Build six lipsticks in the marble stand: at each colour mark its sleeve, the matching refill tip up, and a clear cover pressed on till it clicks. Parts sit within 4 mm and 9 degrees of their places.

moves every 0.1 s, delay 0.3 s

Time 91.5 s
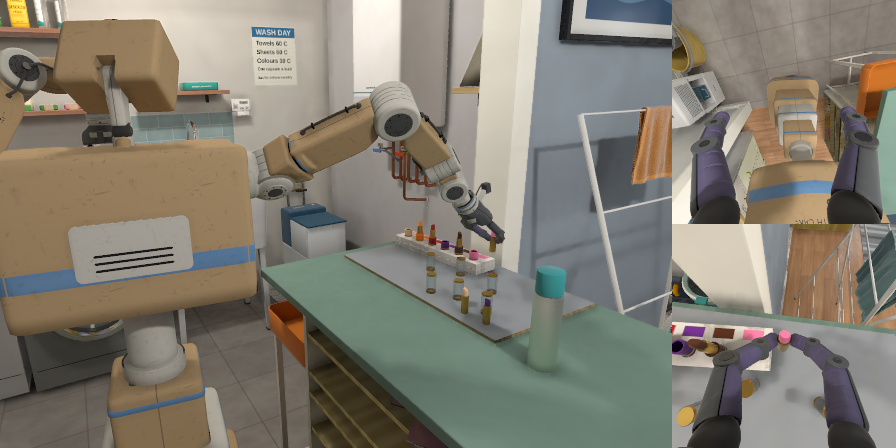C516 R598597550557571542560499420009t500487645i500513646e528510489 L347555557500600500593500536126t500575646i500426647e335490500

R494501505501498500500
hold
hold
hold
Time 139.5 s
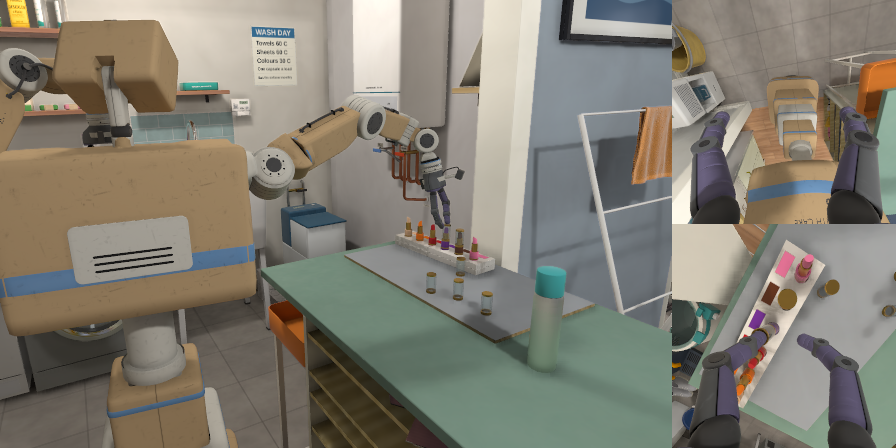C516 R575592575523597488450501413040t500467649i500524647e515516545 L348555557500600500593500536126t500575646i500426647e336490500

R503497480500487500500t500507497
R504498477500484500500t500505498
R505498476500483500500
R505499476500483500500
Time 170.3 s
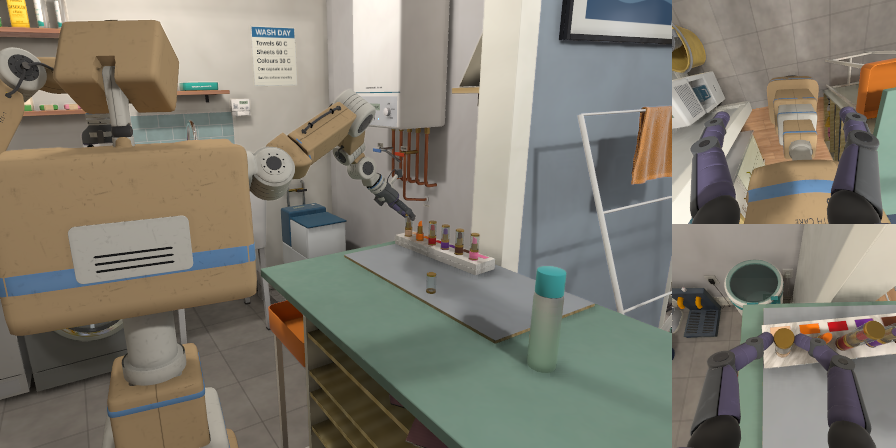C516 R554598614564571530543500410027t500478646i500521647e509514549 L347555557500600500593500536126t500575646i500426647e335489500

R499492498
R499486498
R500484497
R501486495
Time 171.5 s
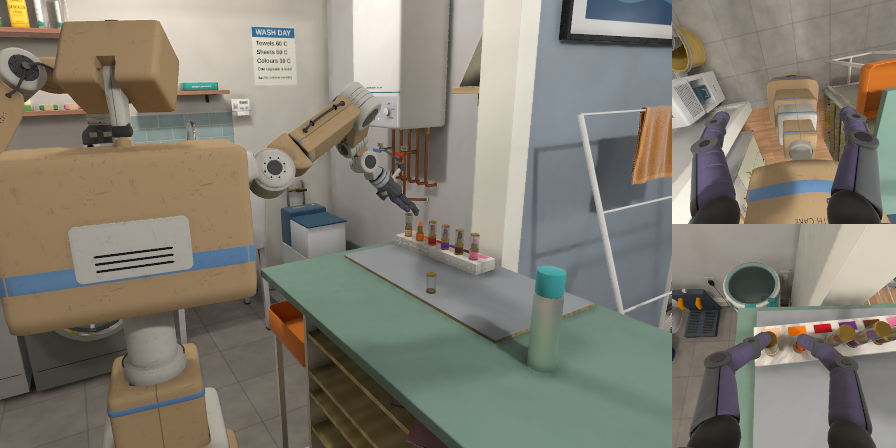C516 R556593608564571530543500410030t500476646i500523647e513510543 L348555557500600500593500536126t500575646i500426647e335489500

R501513498
R501514498
R502515497t500496502
Rt500494503
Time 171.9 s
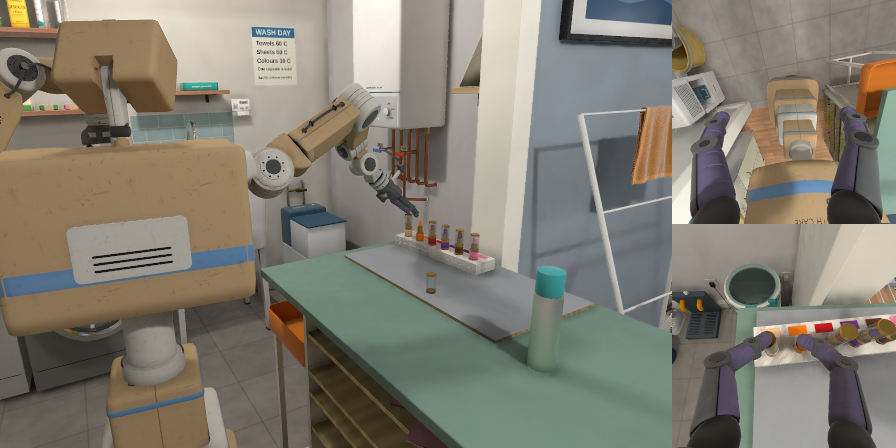C516 R556594609564570532543502410028t500479645i500523647e513511544 L347555557500600500593500536126t500575646i500426647e336490500

hold
Rt500492504
R502513496t500491504
R502508495
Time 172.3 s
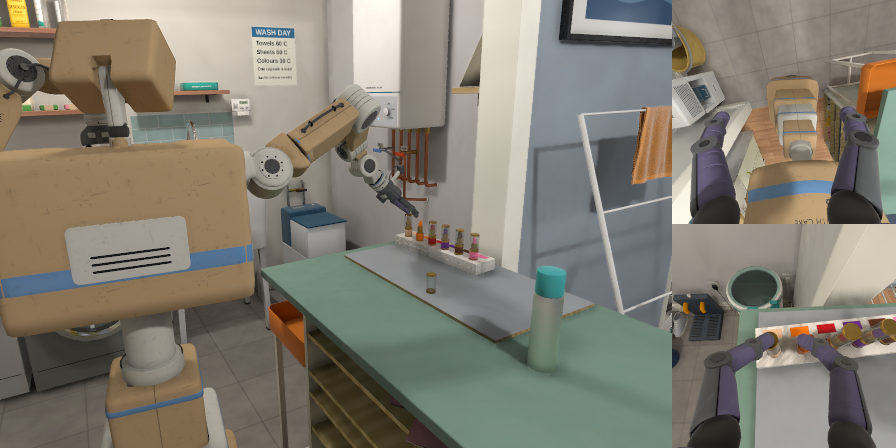C516 R556594609565569533543503410026t500480644i500523647e513512544 L347555556500600500593500536126t500575646i500426647e336490500

R502502494t500490504
R501496495t500491504
R501491495t500491503i500502500
R500491491498500501500t500495501
R499493484498500502500t500501499
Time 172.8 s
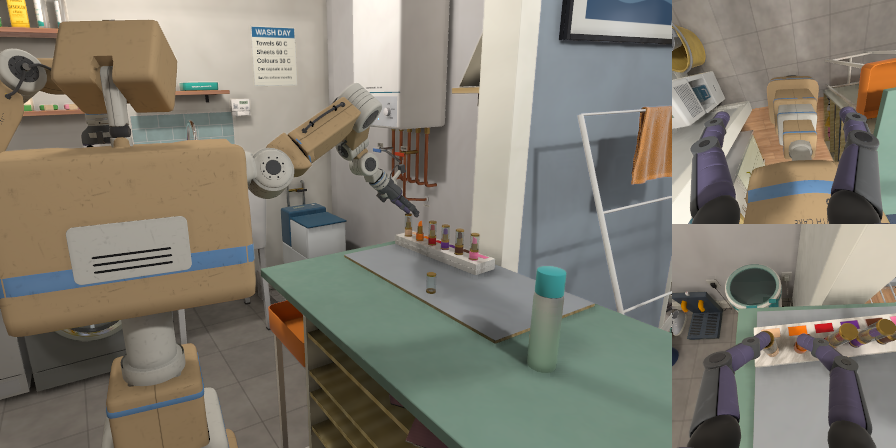C516 R556593608564570531543502410034t500472648i500523647e513510543 L348555557500600500593500536126t500575646i500426647e336490500

R499495473497500504500t500505498
R501497463496500506500t500506498
R501497456496500508500t500504498
R501498453496500508500
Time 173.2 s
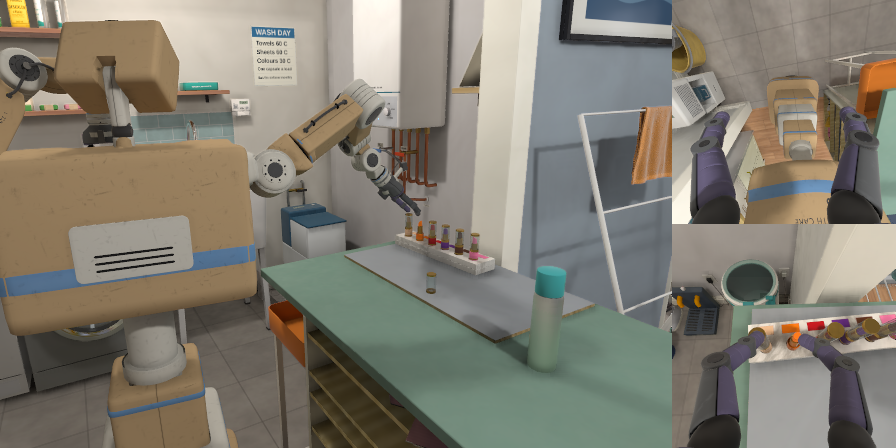C516 R556591602561574529543500410038t500470648i500525647e515507537 L347555557500600500593500536126t500575646i500426647e335489500

R501498451495500509500
R501498452495501509500
R501498452495501509500
R502498451495500509500
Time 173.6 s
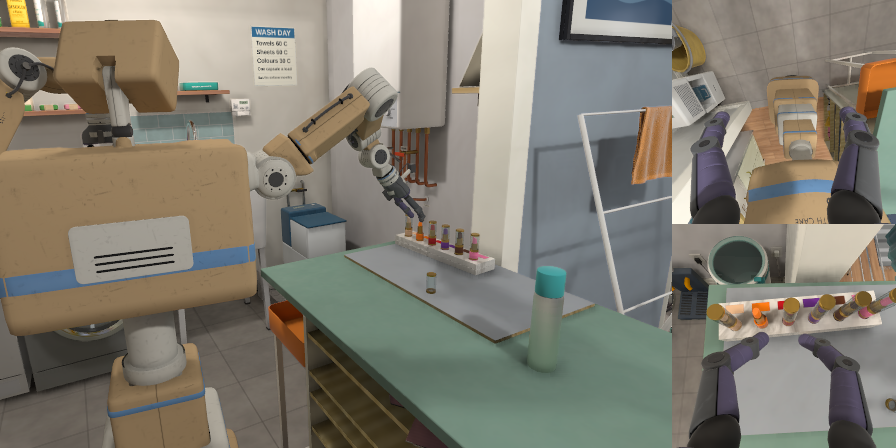C516 R556591582551582525543501410034t500474646i500525647e520501520 L348555557500600500593500536126t500575646i500426647e335489500

R502497451495500509500
R501497451495500509500
R501498452495500509500
R502498452495500509500
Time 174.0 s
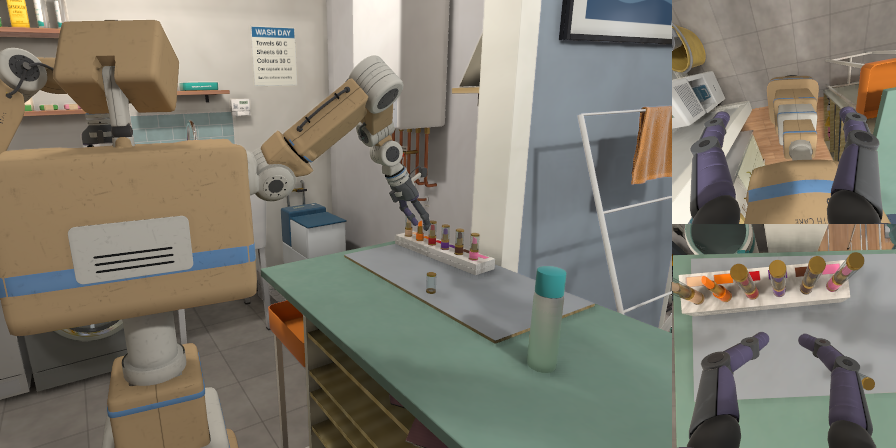C516 R556591562540590520543501410034t500474646i500525647e520496503 L347555557500600500593500536126t500575646i500426647e335490500

R502501452495501509500
R502505452495501509500e506516464
R501516454495500508500e515532462
R501526458496500508500e516536470
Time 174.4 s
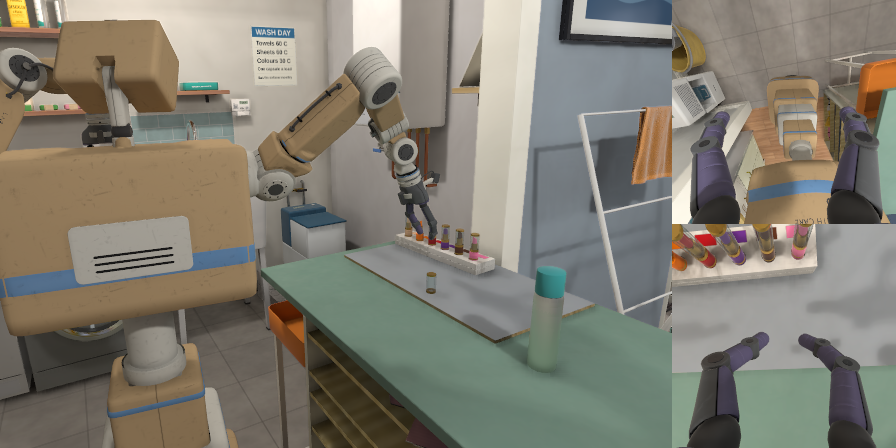C516 R556592541528595514543501410034t500474646i500525647e517495489 L347555557500600500593500536126t500575646i500426647e335490500

R501524470497500506500e511526485
R500517482497500503500
R499508491
hold
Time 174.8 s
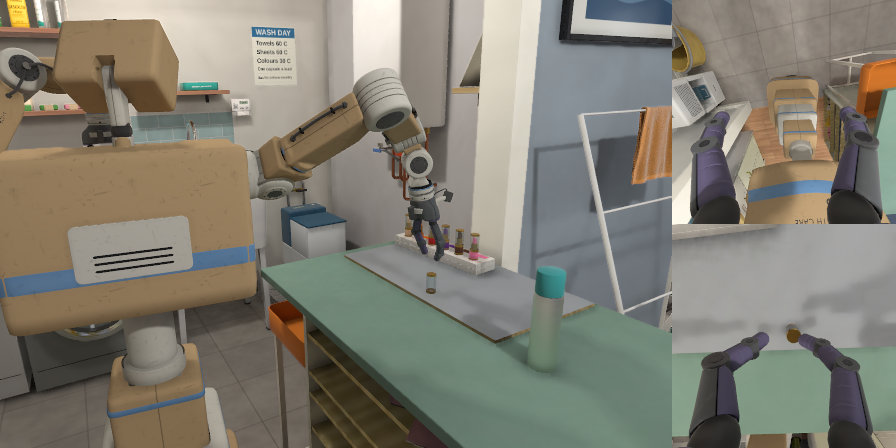C516 R557601524516598509543501410034t500474646i500525647e522507474 L348555557500600500593500536126t500575646i500426647e335490500

hold
hold
hold
hold
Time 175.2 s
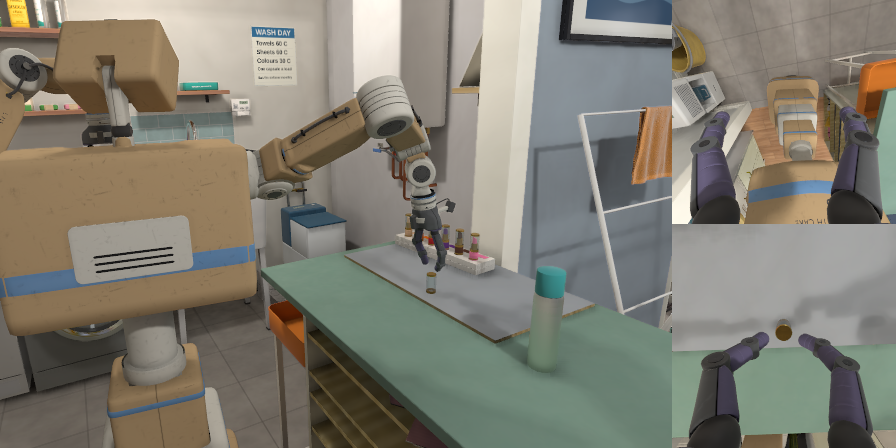C516 R556603522516599507543500410034t500474646i500525647e522508474 L347555557500600500593500536126t500575646i500426647e335490500

R500499500
hold
hold
hold
R499506499
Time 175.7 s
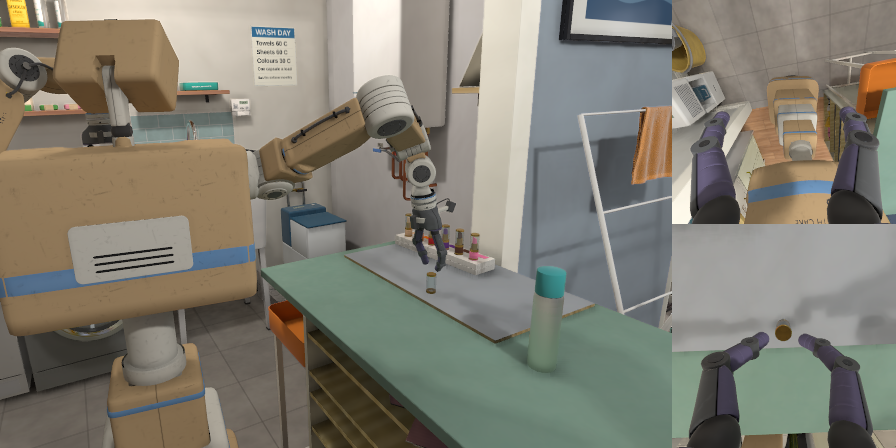C516 R557604522516599507543500410034t500474646i500525647e523508475 L347555557500600500593500536126t500575646i500426647e335490500

R499514499
R500517499
R500514498t500505500i500495500
R499508499
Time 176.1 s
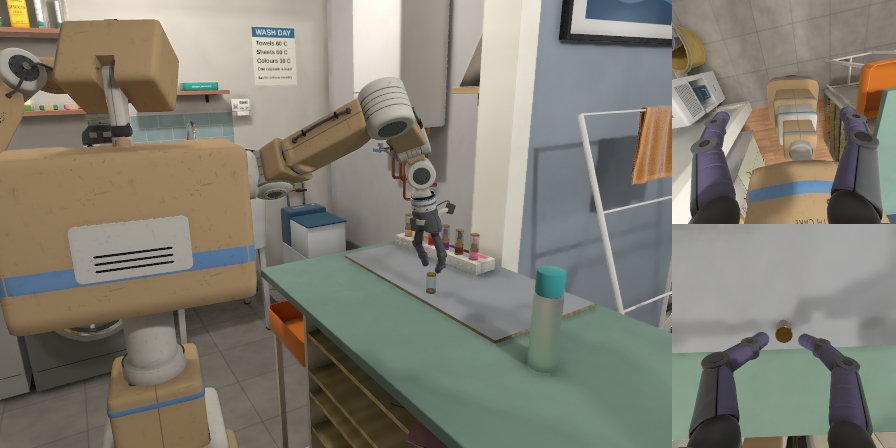C516 R556607522516599507543500410034t500474646i500525647e524510475 L347555557500600500593500536126t500575646i500426647e335490500

R498504499t500505500i500494500
Rt500505500i500494500
Rt500505500i500494500
Rt500502500i500498500
